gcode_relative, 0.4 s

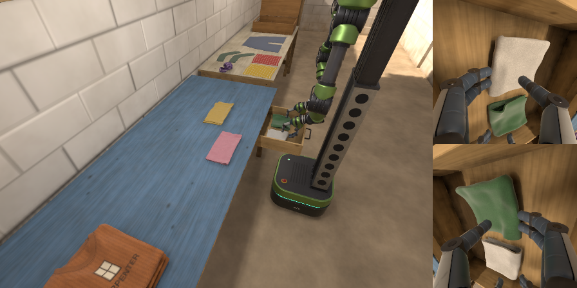R 223 -82 734, 44 0 -90, -90 1 -44, 44, tips 0 -31 145, 12 30 147, -12 30 147. L 222 108 735, 43 0 -90, 90 0 43, 44, tips 0 32 145, 12 -30 146, -12 -30 146. Base. Camera 211 1416 1725, 29 -69 -67, -93 -38 -2

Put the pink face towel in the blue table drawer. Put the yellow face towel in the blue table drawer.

T1 G91 G1 X14.8 Y0.0 Z36.1 A0.1 B4.5 C0.0 S44.9
T2 G91 G1 X15.0 Y-0.3 Z37.0 A-0.3 B4.5 C0.0 S44.7
